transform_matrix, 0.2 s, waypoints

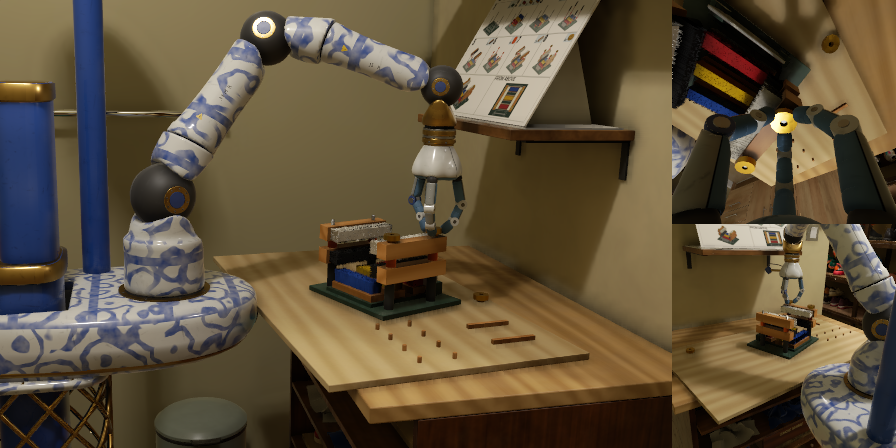R 539 -73 165, 0 0 -100, 44 -90 0, 23, tips 0 -19 146, 17 10 146, -17 10 147. Base. Camera -7 -1385 445, 26 95 -20, 97 -26 3
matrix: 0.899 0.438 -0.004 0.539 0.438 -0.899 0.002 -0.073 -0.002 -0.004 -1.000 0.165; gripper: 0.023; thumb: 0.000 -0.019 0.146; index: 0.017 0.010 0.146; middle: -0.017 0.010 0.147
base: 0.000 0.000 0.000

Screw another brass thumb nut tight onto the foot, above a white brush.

matrix: 0.998 -0.062 -0.002 0.539 -0.062 -0.998 0.004 -0.073 -0.002 -0.004 -1.000 0.165; gripper: 0.008; thumb: 0.000 -0.007 0.141; index: 0.002 0.002 0.139; middle: -0.003 -0.002 0.139
